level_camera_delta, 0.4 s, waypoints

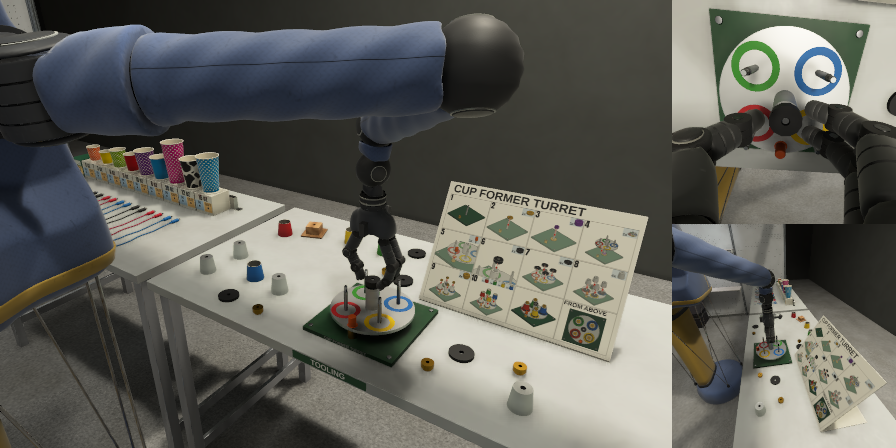R 77 579 1002, 1 100 0, 83 -1 -55, 41, tips 0 -33 177, 15 31 178, -15 31 178. Base. Camera 710, -1 40 91, 100 2 0

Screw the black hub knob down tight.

R499500499500429501501t500500500i500500500m500500500 B500500500
